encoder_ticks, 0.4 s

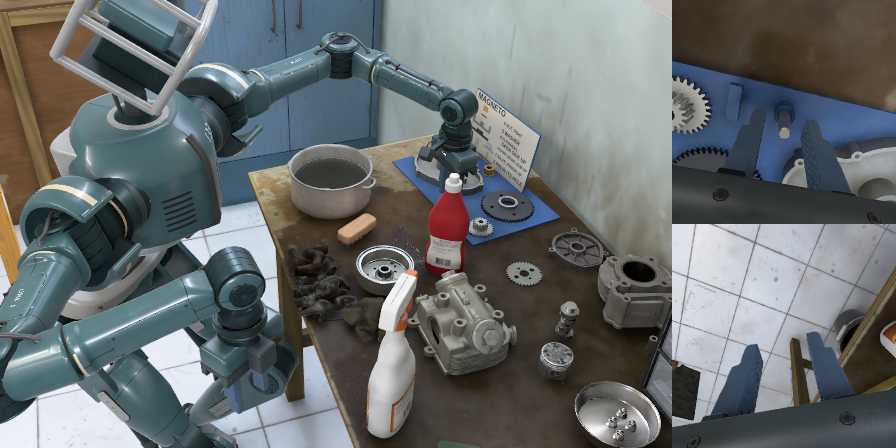R joints 111 69 -93 114 -77 102 -119, 388 -315 178, 1 0 -100, 25 97 0, 40. L joints 95 68 -100 87 92 -85 67, 473 435 47, 0 0 -100, -75 66 0, 32. Torso joints 252. Base. Camera 762 -902 1001, -30 73 -61, 92 38 0
3309,2838,995,3348,1175,3208,691,40,3130,2825,910,3037,3095,1085,2808,32,252,0,0,2048

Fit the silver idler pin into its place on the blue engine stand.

3309,2838,995,3348,1175,3208,691,40,3131,2825,910,3036,3095,1083,2808,0,252,0,0,2048
